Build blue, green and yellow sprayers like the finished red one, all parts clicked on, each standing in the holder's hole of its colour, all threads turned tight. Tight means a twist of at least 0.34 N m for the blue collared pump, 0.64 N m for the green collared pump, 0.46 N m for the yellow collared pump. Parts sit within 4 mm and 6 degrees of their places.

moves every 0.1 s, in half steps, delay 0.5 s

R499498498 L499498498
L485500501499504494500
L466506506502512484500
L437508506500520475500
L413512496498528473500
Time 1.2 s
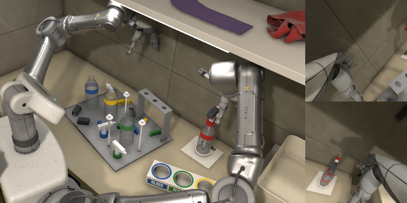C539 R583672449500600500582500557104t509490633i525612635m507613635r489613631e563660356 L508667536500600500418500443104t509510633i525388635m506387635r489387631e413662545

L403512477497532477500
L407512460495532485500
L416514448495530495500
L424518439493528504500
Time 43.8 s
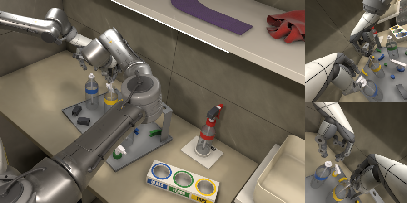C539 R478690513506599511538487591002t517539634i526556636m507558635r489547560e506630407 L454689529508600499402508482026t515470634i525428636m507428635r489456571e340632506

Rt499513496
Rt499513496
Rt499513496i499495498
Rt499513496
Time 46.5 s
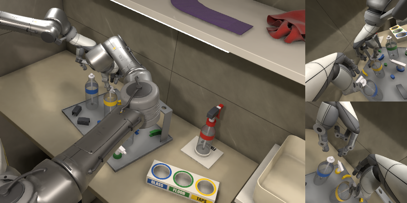C539 R478696513504600509539490592032t514524634i525572635m507571636r489543571e506634408 L454688529508600499402508482026t515470634i525428636m507428635r489456571e340632506

R505432479t500502499 L504466484501516502500t499505500i500495500m500495500
R517438455t501503499 L514454464503532505500
R533454428t501503500 L529454439504550507500
R548472407500498502500t500502500 L540468415506562510500
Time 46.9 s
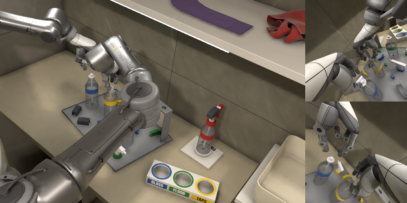C539 R478696513504600509539490592030t514526635i525572635m507571636r489543571e506635408 L454689529508600499402508482026t515470634i525428636m507428635r489456571e340632506

R553486397 L545490402506566510500e573508523
R553496395 L546512400506564510500
R551502395500500502500 L541528403506562510500
R549504396 L538544408504560509500
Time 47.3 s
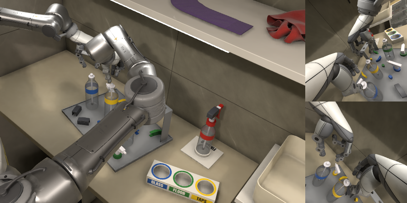C539 R479684509504599510539489592028t515527634i525572635m507571636r489543571e510627404 L456683526507600499400506494034t514475634i525424636m507424635r489456571e341630506

R548508400498498501500 L536558414504556509500
R542508415498498501500 L532574425504550507500
R531508437 L527586438504544507500
R517504463 L519592455503538507500e565550503
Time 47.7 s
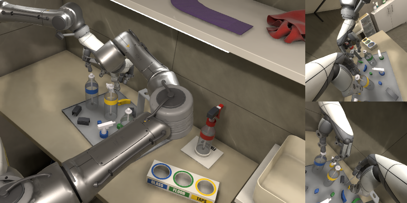C539 R490680489503599511538489592026t515529634i525572635m507571636r489543571e526623387 L464681507500600503408499539036t514475634i525423636m507423635r489456571e354632510

R506502483 L511594470503530505500e554546498
L505582481501522502500
L500560492502514500500
L499532496
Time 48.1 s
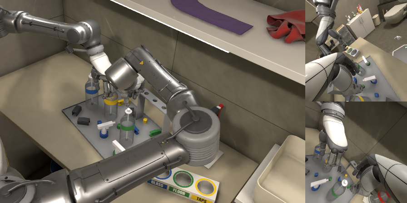C539 R500681469502599511537489592026t515529634i525572635m507571636r489543571e537622368 L472693490496600507432492573036t514475634i525423636m507423635r489456571e372640513

L499512498
L499500498500500500500
R500498498
hold
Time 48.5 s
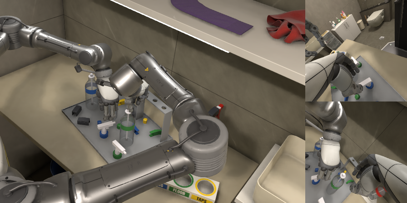C539 R502682465502599511537489592026t515529634i525572635m507571636r489543571e539623363 L475712483494599510451488586036t514475634i525423636m507423635r489456571e382650513

hold
hold
L500514498
L500528500
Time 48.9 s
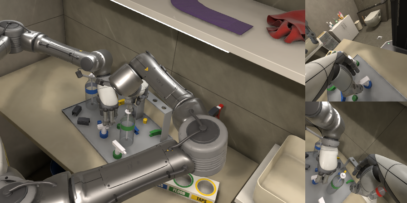C539 R502682465502599510537490592026t515529634i525572635m507571636r489543571e539623363 L475717483494599511453488588036t514475634i525423636m507423635r489456571e383653513

L498536500500500498500
L498534500
L496530499
L498522500
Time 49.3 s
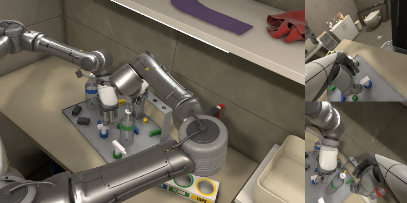C539 R502682465502599510537490592026t515529634i525572635m507571636r489543571e539623363 L475717483494599511453488588036t514475634i525423636m507423635r489456571e383653513

L499512498
hold
hold
Lt501496500i500502500m500502500
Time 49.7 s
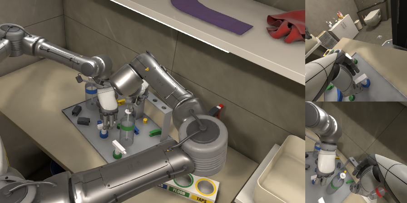C539 R502682465502599510537490592026t515529634i525572635m507571636r489543571e539623363 L475724484495599511453488588036t514475634i525423636m507423635r489456571e383657513

Lt501493500i500505500m500505500
Li500505500m500505500
Lt501495500i500505500m500505500
Lt501496500i500505500m500505500
Lt501496500i500505500m500505500
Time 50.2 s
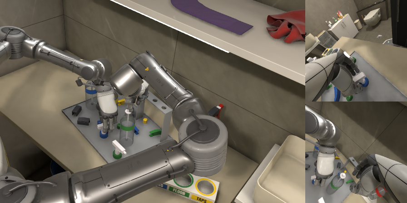C539 R502682465502599510537490592026t515529634i525572635m507571636r489543571e539623363 L474727484495599511453488588036t514475634i525423636m507423635r489456571e383658513

Lt501496500i500506500m500505500
Lt501496500i500506500m500506500
Lt501496500i500506500m500506500
Lt500496499i500502499m500502499
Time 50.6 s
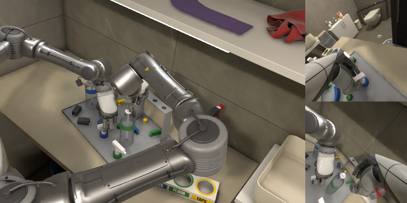C539 R502682465502599510537490592026t515529634i525572635m507571636r489543571e539623363 L474727484495599511453488588024t515469634i525428636m507429635r489456571e383658513

Lt501487496i499505498m500504497r500500498
Lt502479492i499508496m499507495r500500497
Lt502478492i498510496m499510495r500500497
Lt502479492i498511496m499511495r500500497
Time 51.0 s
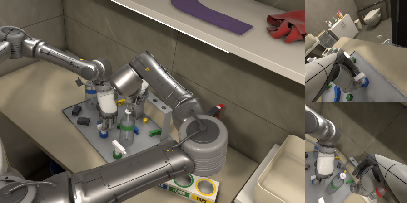C539 R502682465502599510537490592026t515529634i525572635m507571636r489543571e539623363 L474727484495599511453488588014t516465635i525435636m507434636r489456571e383658513

Lt502480493i498512496r500500497
Lt502480493r500500497
Lt502480493r500500497
L499496498t502479493m499510496r500499497
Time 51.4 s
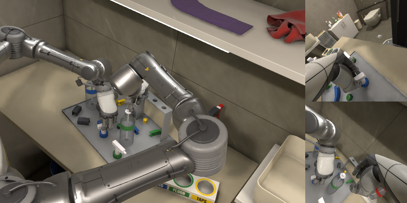C539 R502682465502599510537490592026t515529634i525572635m507571636r489543571e539623363 L474727484495599511453488588011t516463634i526436636m507435635r489456570e383658513

L501476496t502479492r500499497
L501450494t502479492r500499497
L501426496500490500500t502479492
L498412501500478500500t502480492r500499498e485450505
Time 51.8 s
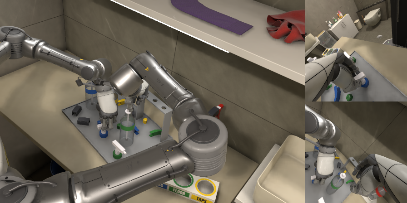C539 R502682465502599510537490592026t515529634i525572635m507571636r489543571e539623363 L474727484495599511453488588011t516463634i526436635m507436635r489456566e383658513

L489406522500458500500t502480493e464442504
L482406543500442498500t502480493r500498499e444444501
L474410560499432498500t501480493e435444497
L470416569499430498500t501480493
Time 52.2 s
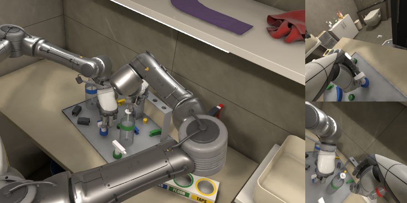C539 R502682465502599510537490592026t515529634i525572635m507571636r489543571e539623363 L474722484495599511453488588011t516463634i526436635m506436635r489455562e382656513

L469424573499430498500t501479493
L469428573499430498500t501479493
L468434575500428498500t501479492
L468442577500428498500t501479492
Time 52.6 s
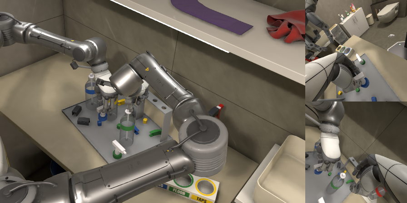C539 R502682465502599510537490592026t515529634i525572635m507571636r489543571e539623363 L473704488493599510431488571011t516463634i526436635m506436635r489454560e374644514

L468450575500430498500t501479492
L469460573500430498500t501480493
L471476565500430498500t501480493
L474492558500434498500t501480493
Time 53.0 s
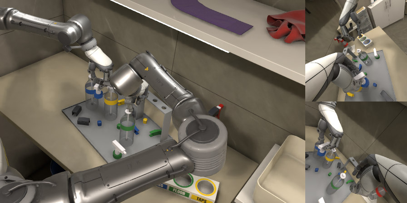C539 R502682465502599510537490592026t515529634i525572635m507571636r489543571e539623363 L466687504491600504404490527011t516463634i526436635m506436635r489453560e359634512

L483508537500448500500t501480493
L490520518502464500500t501480493e505508503
L497518503502482500500t501480493e505506503
L499506498502494500500t501480493e510500502
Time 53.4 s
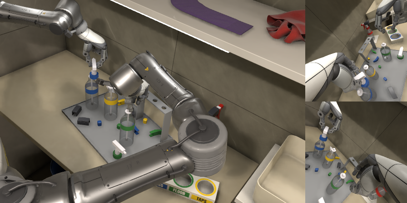C539 R502682465502599510537490592026t515529634i525572635m507571636r489543571e539623363 L459677520492600498403492476011t516463634i526436635m506436635r489453560e350629509

Lt501480493e508500502
Lt501480493
Lt501480493
Lt501480493
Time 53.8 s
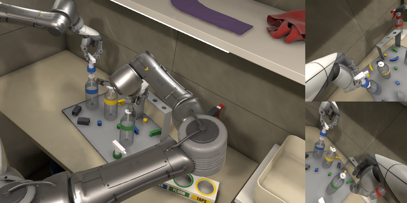C539 R502682465502599510537490592026t515529634i525572635m507571636r489543571e539623363 L455678529494600495420493441011t516463634i526436635m506436635r489453560e348629508

L501500496t501480493
L501508496t501480493
L501516496t501480493
L501520496t501480493
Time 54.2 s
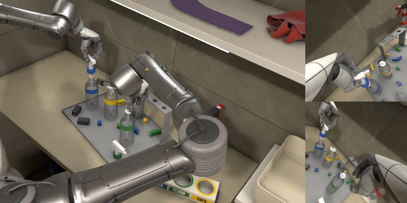C539 R502682465502599510537490592026t515529634i525572635m507571636r489543571e539623363 L455679529494600496421493439011t516463634i526436635m506436635r489453560e348628508

L499518496t500480493
L499518496t500480493
L499518498t500480493
L501518496t500480493
L501514496t500480493
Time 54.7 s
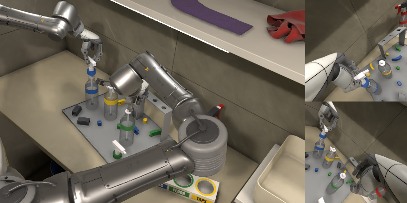C539 R502682465502599510537490592026t515529634i525572635m507571636r489543571e539623363 L456681529494600496421493439011t516463634i526436635m506436635r489453560e348629508

L499508498t500480493
Lt500480493
L499506498t500479493m500510496
Lt500480493
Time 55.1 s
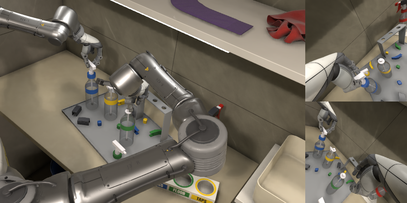C539 R502682465502599510537490592026t515529634i525572635m507571636r489543571e539623363 L455686529494600496421493439011t516463634i526436635m506436635r489453560e348631509

L499506498500502500500t500480493
L499506498500516500500t500479492
L499506496500532500500t500479492
L501506496500542502500t500479492
L500506498500550502500t500479493
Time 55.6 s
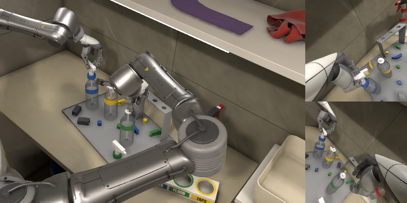C539 R502682465502599510537490592026t515529634i525572635m507571636r489543571e539623363 L456687529495600496421493439010t516463634i526436635m507436635r489453560e348632509

L500506498500564500500t500479493
L499506498498578500500t500479493
L499506498498586501500t500479492m499509496
L499506496500592502500t500479492
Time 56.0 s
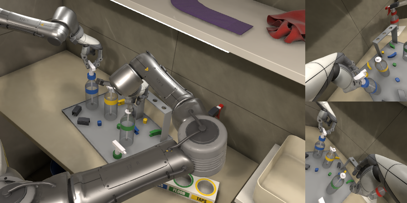C539 R502682465502599510537490592026t515529634i525572635m507571636r489543571e539623363 L456687529494600497413494451010t516463634i526436635m507436635r489453560e347631508

L501508496500594500500t500479492
L499508496498594500500t500479493m500509496
L499506496498596501500t500479493e582528517
L499506496500594502500t500479493
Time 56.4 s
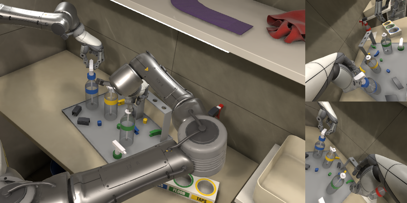C539 R502682465502599510537490592026t515529634i525572635m507571636r489543571e539623363 L456687529493600500400493498010t516463634i526436635m507436635r489453560e348631509

L501508496500592502500t500479493
L499508496500588502500t500479493
L499506496500570502500t500479493e573510503
L499506498500548502500t500479493
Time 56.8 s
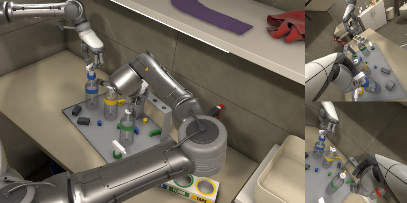C539 R502682465502599510537490592026t515529634i525572635m507571636r489543571e539623363 L456687529495600505420493560010t516463634i526436635m507436635r489453560e358636512

L499506498500524502500t500479493
Lt500479493m499508497
L499506498500502502500t500479493
Lt500479493
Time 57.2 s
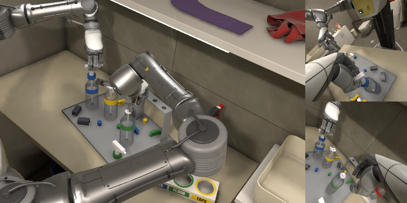C539 R502682465502599510537490592026t515529634i525572635m507571636r489543571e539623363 L456687529499600507472493596010t516463634i526436635m507436635r489453560e374640514

Lt500479492
Lt500479492
Rt499496501i501505502m500503501r500500501 Lt500479492i498512496
Rt497484502i501519503m500513502r500499514 Lt500479493
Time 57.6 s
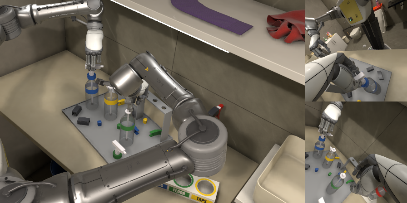C539 R502682465502599510537490592026t515529634i525572635m507571636r489543571e539623363 L456687529499600507487493599010t516463634i526436635m507436635r489453560e379640513

Rt495471501i500531501m500527502r499509540 Lt500479493
Rt495467498i499532498m499533500r497548557 Lt500479493
Rt496475496i499522496m499528497r498567544 Lt500479493
Rt498487497r501558519 Lt500479493
Rr502525501 Lt500479493
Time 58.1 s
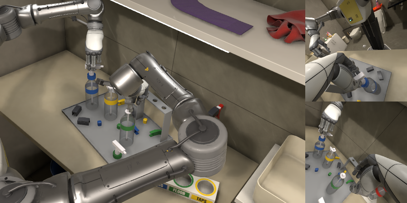C539 R502682465502599510537490592031t515527635i526575637m507573636r489543572e539623363 L456687529499600507487493599010t516463634i526436635m507436635r489453560e380640513

Rm500502500r501510498 Lt500479493
R503496497501498502500t501504501i500495501m500497501r500501499 L500504498t500475490i497514495m500510495
R516484491502494511500t501507501i500492501m500493501r500497499 L500484498t502469486i497517493m499514493
R532470485501490523500t502510501i500489501m500490500r500491500 L501460496t502468486i497518493
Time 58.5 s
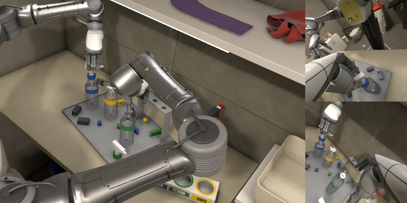C539 R502682465502599510537490592101t509493634i525611635m506609636r487595633e539623363 L456687529499600507487493599010t516463634i526436635m507436635r489453560e380640513

R548454470499488539500t502510500i500490500m500489500r500490500 L501436494t502468486
R556444455496488554500t501508500i500496500m500496500r500494500 L500428490500498500500t502468486
R546446445492492562500t500502500i500496500m500496500r500495500 L499442471496486507500t502468485
R529456439483498564500i499500500m500500499r500497500 L498466448491472514500t502468485
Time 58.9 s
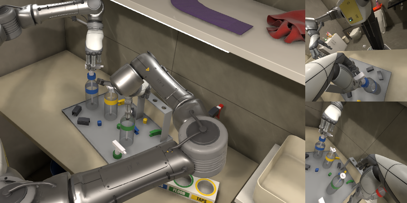C539 R502682465501599511536490593102t509492634i525610635m506611636r489610631e539623363 L456687529499600507487493599010t516463634i525436635m507436635r489453560e380640513

R506470438475506562500t500508500i499495500m500497499 L499488424485456519500t502468485e478486499
R489478440468514558500t500499500i500500499m500499500 L506502403480442522500t501468486i496518492m499515493
R476486443464524551500t500499500i501500500 L514512394479438520500t501469486
R466492451461532542500t500511499i500493500m500494500 L521520392480440516500t501469486
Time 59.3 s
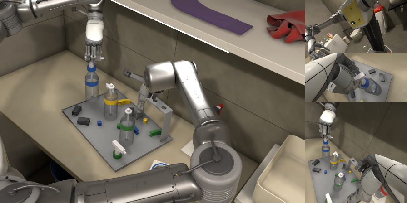C539 R511672458470595507530502595080t511504634i525599636m506601636r489600631e544628349 L456675528498600506486494599010t516463634i526436635m507436635r489453560e380635513

R462502471463542526500t500501499i500499500m500498500 L525526393479440510500t501468486
R463510489469548511500i500501500 L528530396479440503500t501468486e458500496
R470512505477542501500t499494500 L530530398480438497500t501469486
R481512510487530495500 L530526398479438493500t501469486
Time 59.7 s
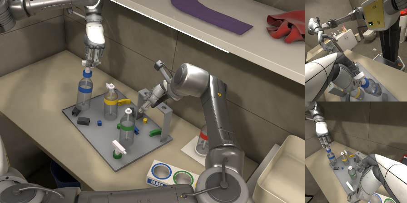C539 R510665445433574495529532590076t511506634i525596635m506598635r489598631e547636340 L456673511483598492454499589010t516462634i525436636m507436635r489453560e375632513

R492506508493516494500 L529518402476436486500t501469486
L527510412474438480500t501469486
R500498498500500498500 L517498434476454478500t501469486
R499500496 L507490461482472479500t501469486
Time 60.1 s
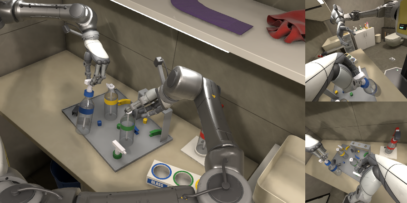C539 R502666441421561503547558567073t511507634i525596635m506596635r489598631e547633336 L462679488484595472421505561010t516462634i525436635m507436635r489453560e366632512

L505490479488480483500t501469486
L504490482487482485500t501469486
L504490482487480485500t501469486
R499498498 L502484482484484480500t500469486
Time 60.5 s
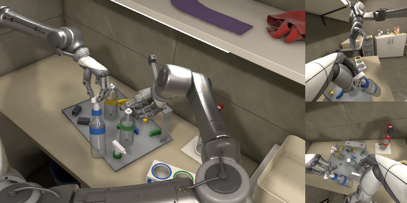C539 R501667443423563508555559559075t511505634i525597636m506596635r489598631e546628338 L469682469509589455404520519010t516462634i525436635m507436635r489453560e356631510

L496474489480490471500t500469486
L496470501477492466500t500469486
L495468511476496464500t500469486
L497460530475508457500t500469486e488534499
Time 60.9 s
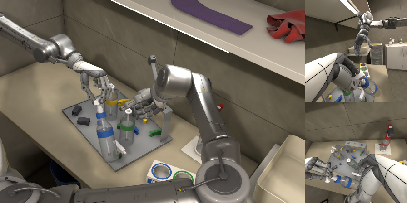C539 R501668443423564508555559559075t511505634i525597636m506596635r489598631e546629338 L471679465526582449405532502010t516462634i525436635m507436635r489453560e350630509

L498452543476522451500t500469486e515498508
L497462538485528460500t500469486
L501474531491526469500t500469486
L502486517496516483500t500469486
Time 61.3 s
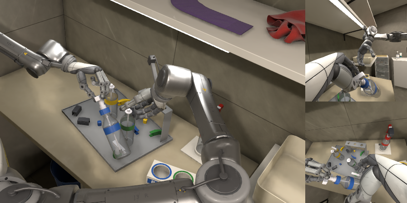C539 R501667443423564508555559560075t511505634i525597636m506596635r489598631e546629338 L472674463545567441413549490010t516462634i525436635m507436635r489453560e342641508

Lt500469486
L499496498t500469486
Lt500469486
Lt499469486
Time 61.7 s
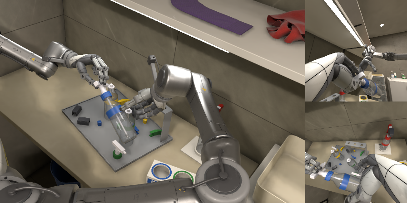C539 R501668443423564508555559559075t511505634i525597636m506596635r489598631e546628338 L471664471552544427430571493010t516462634i525436635m507436635r489453560e343643508

L500498498t499469486
Lt499469486
Lt499469486
R490508498501500502500 Lt499469486
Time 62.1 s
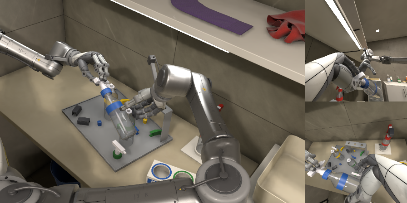C539 R501667443423564508555559560075t511505634i525597636m506596635r489598631e546628338 L471663472550540424433574495010t516462634i525436635m507436635r489453560e346644509

R475524500505500503500 Lt499469486
R463540502507500506500t501503500i500497500m500496500r500496500 Lt499469486
R456548502507500506500t501507500i500493500m500493500r500492500 Lt499469486
R454544504505500505500t502510500i500490500m500490500r500490500 Lt499469487
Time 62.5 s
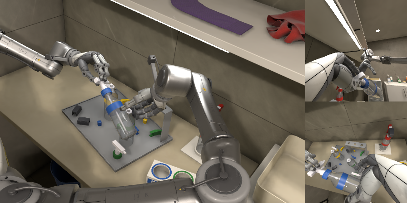C539 R501667443423564508555559559075t511505634i525597636m506596635r489598631e546628338 L471663472550540424433574495010t516462634i525436635m507436635r489453560e346644509

R454538504t502511500i500489500m500489500r500489500 Lt499469487
R456530502t502511500i500489500m500489500r500489500 Lt499469487
R463524502t500505500i500496500m500498500r500495500 Lt498469486
R477514501t502525494i499486497m500493498r500496500 Lt498469486
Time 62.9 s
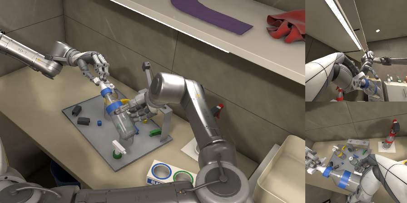C539 R495674444421561510553559561072t511507634i525595635m506594635r489595631e547632339 L471663472550540424433574495010t516462634i525436635m507436635r489453560e346644509

R490506498t500499500i500498500m500498500 Lt498469486
Rt500498500i500499500 Lt498469486
Rt498490502 Lt498469486
Lt498469487
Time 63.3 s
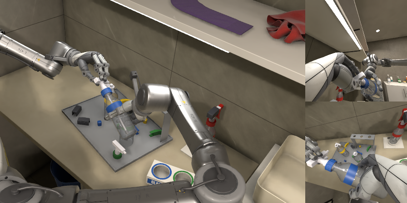C539 R486681445420560511552558562046t514520634i525582636m506581635r489582631e547636342 L471663472550540424433574495010t516462634i525436635m507436635r489453560e346644509

Rt500501500i500498500m500498500r500497500 Lt498469487
Rt501504500i500496500m500495500r500495500 Lt498469487
Lt498469486
Ri500496500m500495500r500495500 Lt498469486
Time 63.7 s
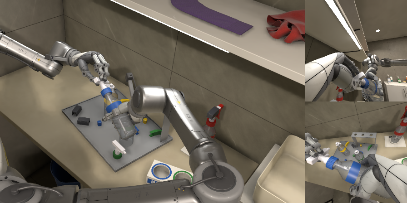C539 R484683445420560511552558562039t514524633i525578635m506579635r489580631e546637344 L471663472550540424433574495010t516462634i525436635m507436635r489453560e346644509

Rt500503500i500496500m500496500r500496500 Lt498469486
Lt498469486
Rt500499500i500501500m501500500 Lt497469487
Rt501516496i499492497m500496498r500496500 Lt497469487
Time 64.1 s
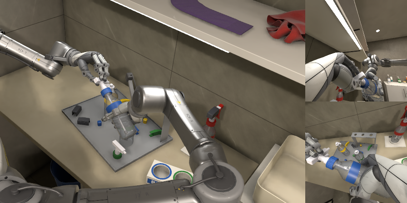C539 R484683446420560511552558562035t514525634i525576635m506576635r489576631e546637344 L471663472550540424433574495010t516462634i525436635m507436635r489453560e346644509

Rt504536486i498480493m500490496 Lt497469487
Rt506548475i497471488m499485494 Lt497469486
Rt504539481m500490496r500491497 L499498496504504493500t497469486
Rt503534484 L499498496516514477500t497469486
Rt502533485i498474491m500499500r500490497 L501498496530524460500t497469486
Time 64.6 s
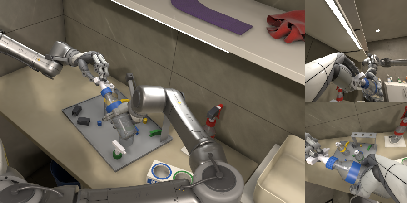C539 R484683445420560511552558562029t515527634i525573635m506571635r489571631e546637344 L471663472550540424433574495010t516462634i525436635m507436635r489453560e346644509

Rt502532485i498477492m500500501r500495499 L501496496543534440500t497470486
Rt502531487i498481495m500501501r500497500 L501498496552540428500t497470486e580530517
Rt501526490i497485496m500503501r500498500 L499500496554544424500t496470487
Rt499520494i499488498m500504502r500499500 L499498494554544424500t496470487
